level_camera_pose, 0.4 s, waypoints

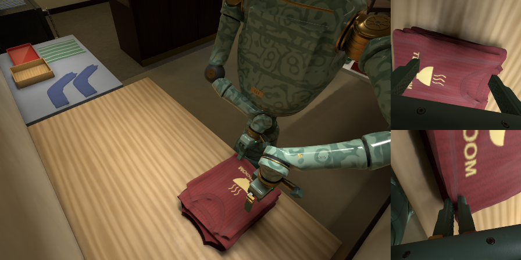R 214 864 639, -35 89 -29, -70 -46 -55, 8. L 218 712 360, 0 100 1, -78 1 -63, 109. Base. Camera 949, 0 73 68, 100 0 0
R554716410465589471430454445008 L554678340500600501422501437109 B500500500

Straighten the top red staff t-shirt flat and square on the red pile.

R554716410465589471430454445026 L554678340501600501422501437109
